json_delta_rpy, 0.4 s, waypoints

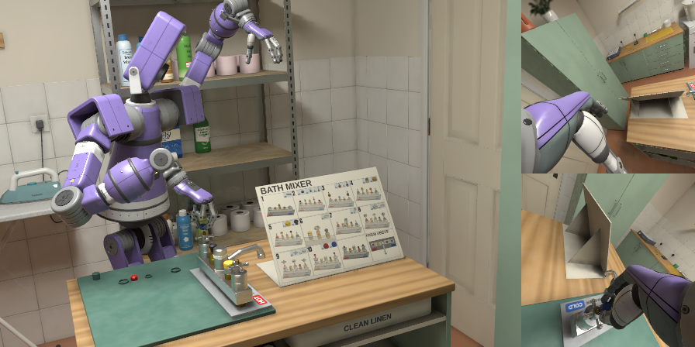R 417 -207 173, 0 -1 -100, 98 22 0, 13, tips 15 33 124, 24 61 125, 7 62 125, -10 43 56. L 349 279 616, 0 0 -100, -100 0 0, 96, tips 15 12 123, 21 -106 124, 4 -106 125, -13 -107 122. Base. Camera 1436 -1414 704, -54 81 -24, 84 54 -7

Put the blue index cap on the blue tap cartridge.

{"right": {"position": {"x": 0.3, "y": 2.6, "z": -3.7}, "rotation": {"roll": 0.1, "pitch": 0.0, "yaw": 0.1}, "grip": 0.00, "thumb": {"thumb_x": 0.6, "thumb_y": 11.4, "thumb_z": -3.2}, "index": {"index_x": -1.0, "index_y": -5.2, "index_z": -1.5}, "middle": {"middle_x": -0.3, "middle_y": -5.9, "middle_z": -2.4}, "ring": {"ring_x": 0.0, "ring_y": 0.0, "ring_z": -0.1}}, "left": {"position": {"x": -0.1, "y": -0.2, "z": 0.1}, "rotation": {"roll": 0.0, "pitch": 0.0, "yaw": 0.1}}, "base": {"forward": 0.1, "left": 0.0, "turn_left": 0.0}}
